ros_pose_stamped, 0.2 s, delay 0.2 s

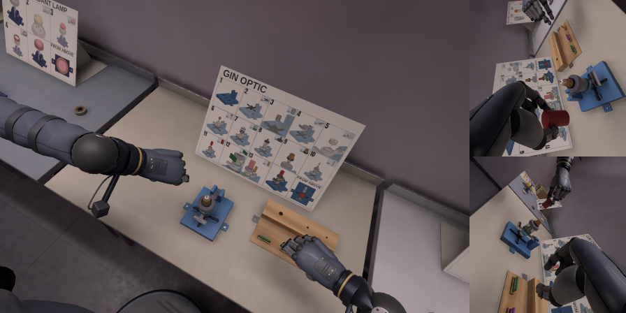R 453 -195 1031, 31 37 -87, 6 91 41, 13, tips 15 27 125, 15 67 125, 6 43 74, -10 40 66, -22 39 59. L 433 157 1093, 45 20 -87, -40 92 0, 11, tips 15 -30 124, 15 -68 125, 7 -45 62, -10 -42 56, -22 -42 51. Camera 216 -89 1647, 53 22 -82, 53 -84 12
right_pose: {position: {x: 0.4532, y: -0.1946, z: 1.0311}, orientation: {x: 0.060, y: 0.966, z: 0.203, w: 0.150}}
right_gripper: {position: 0.0135}
right_thumb: {thumb_x: 0.0151, thumb_y: 0.0267, thumb_z: 0.1247}
right_index: {index_x: 0.0154, index_y: 0.0669, index_z: 0.1253}
right_middle: {middle_x: 0.0064, middle_y: 0.0434, middle_z: 0.0738}
right_ring: {ring_x: -0.0101, ring_y: 0.0399, ring_z: 0.0658}
right_little: {little_x: -0.0217, little_y: 0.0392, little_z: 0.0591}
left_pose: {position: {x: 0.4330, y: 0.1570, z: 1.0934}, orientation: {x: -0.197, y: 0.947, z: 0.052, w: 0.250}}
left_gripper: {position: 0.0114}
left_thumb: {thumb_x: 0.0153, thumb_y: -0.0301, thumb_z: 0.1237}
left_index: {index_x: 0.0151, index_y: -0.0679, index_z: 0.1248}
left_middle: {middle_x: 0.0067, middle_y: -0.0452, middle_z: 0.0625}
left_ring: {ring_x: -0.0097, ring_y: -0.0420, ring_z: 0.0561}
left_little: {little_x: -0.0219, little_y: -0.0417, little_z: 0.0505}

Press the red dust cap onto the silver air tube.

right_pose: {position: {x: 0.4531, y: -0.1950, z: 1.0312}, orientation: {x: 0.060, y: 0.966, z: 0.204, w: 0.150}}
right_gripper: {position: 0.0133}
right_thumb: {thumb_x: 0.0153, thumb_y: 0.0267, thumb_z: 0.1247}
right_index: {index_x: 0.0153, index_y: 0.0670, index_z: 0.1253}
right_middle: {middle_x: 0.0064, middle_y: 0.0434, middle_z: 0.0739}
right_ring: {ring_x: -0.0102, ring_y: 0.0398, ring_z: 0.0658}
right_little: {little_x: -0.0215, little_y: 0.0393, little_z: 0.0591}
left_pose: {position: {x: 0.4488, y: 0.0770, z: 1.0913}, orientation: {x: -0.171, y: 0.951, z: 0.045, w: 0.254}}
left_gripper: {position: 0.0000}
left_thumb: {thumb_x: 0.0165, thumb_y: -0.0500, thumb_z: 0.1175}
left_index: {index_x: 0.0185, index_y: -0.0473, index_z: 0.1181}
left_middle: {middle_x: 0.0067, middle_y: -0.0452, middle_z: 0.0624}
left_ring: {ring_x: -0.0098, ring_y: -0.0418, ring_z: 0.0563}
left_little: {little_x: -0.0215, little_y: -0.0414, little_z: 0.0511}
